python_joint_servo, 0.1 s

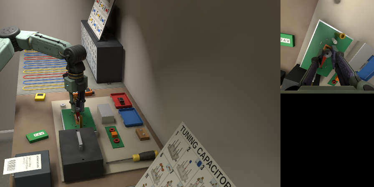R joints -73 103 80 124 -106 -90 10, 608 62 92, 0 0 -100, 89 46 1, 23. Torso joints 618. Base. Camera 473 -1078 750, 31 84 -45, 95 -31 7
arm.servo_j([-1.279, 1.805, 1.401, 2.168, -1.852, -1.578, 0.182])
arm.gripper.move(0.023)
torso.move(0.618)
base.move(0.000, 0.000, 0.000)

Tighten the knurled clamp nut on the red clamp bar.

arm.servo_j([-1.266, 1.751, 1.374, 2.162, -1.830, -1.635, 0.651])
arm.gripper.move(0.012)
